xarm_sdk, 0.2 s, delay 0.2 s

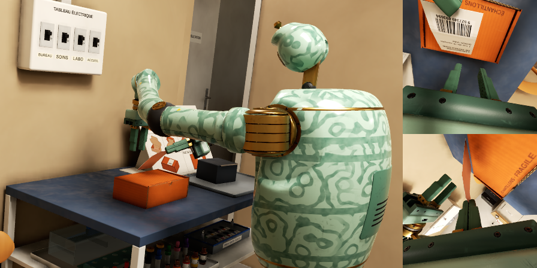R 513 -10 1046, 52 77 -37, -57 -2 -82, 0. L 607 37 1041, 3 1 -100, -1 100 1, 34. Base. Camera -373 1201 1317, 53 -84 -14, -83 -55 12
right.set_servo_cartesian([513.2, -10.1, 1046.1, -114.2, 25.4, -44.7])
right.set_gripper_position(0)
left.set_servo_cartesian([607.5, 37.3, 1041.3, 179.3, 1.8, -179.7])
left.set_gripper_position(260)
base.move(0.0, 0.0, 0.0)

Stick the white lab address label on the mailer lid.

right.set_servo_cartesian([517.5, -10.0, 1042.2, -113.8, 25.0, -46.1])
left.set_servo_cartesian([607.5, 37.8, 1041.4, 179.4, 2.1, -179.4])
base.move(0.2, 0.0, 0.0)
